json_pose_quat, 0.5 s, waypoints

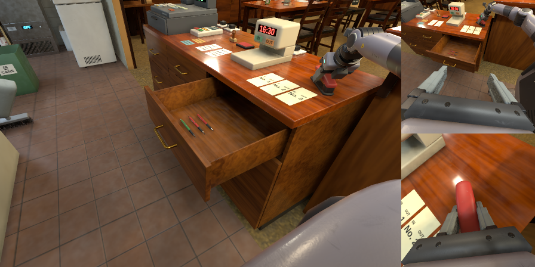R 512 -772 196, 50 -37 -78, -58 -81 1, 39. L 363 38 446, 29 -77 -56, -96 -23 -18, 94. Camera 132 -42 507, 67 -38 -64, -49 -87 0
{"right": {"position": [0.512, -0.772, 0.196], "rotation": [0.106, 0.899, -0.288, 0.314], "gripper": 0.039}, "left": {"position": [0.363, 0.038, 0.446], "rotation": [0.220, 0.668, -0.580, 0.411], "gripper": 0.094}}

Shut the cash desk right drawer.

{"right": {"position": [0.512, -0.772, 0.194], "rotation": [0.108, 0.899, -0.287, 0.312], "gripper": 0.066}, "left": {"position": [0.364, 0.037, 0.446]}}
